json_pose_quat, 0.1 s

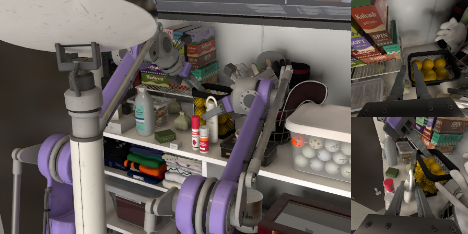R 509 102 1332, 28 80 -53, 94 -34 0, 26. L 595 200 1370, 73 -6 -68, -8 -100 0, 20. Camera -497 -502 1779, 76 55 -36, 57 -82 -4
{"right": {"position": [0.509, 0.102, 1.332], "rotation": [0.279, -0.716, -0.504, -0.395], "gripper": 0.026}, "left": {"position": [0.595, 0.200, 1.370], "rotation": [0.016, 0.916, -0.038, 0.399], "gripper": 0.020}}

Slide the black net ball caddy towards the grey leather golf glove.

{"right": {"position": [0.511, 0.103, 1.323], "gripper": 0.024}}
